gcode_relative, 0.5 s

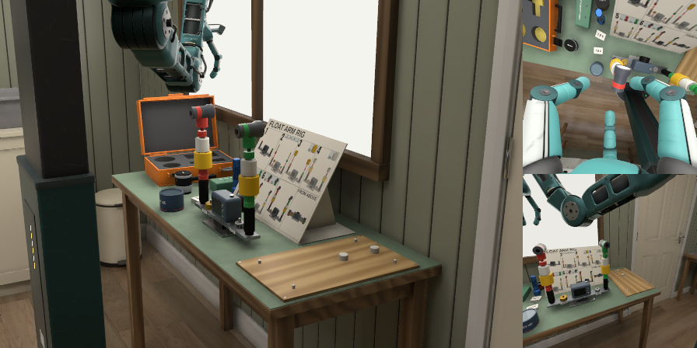R 395 446 419, 3 0 -100, -30 -96 -1, 69, tips 0 -43 152, 37 21 152, -37 21 152. Base. Camera -346 -1297 635, 46 85 -27, 88 -48 0

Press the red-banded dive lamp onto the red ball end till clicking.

G91 G1 X4.4 Y6.2 Z-1.2 A-0.5 B1.7 C1.8 S69.9
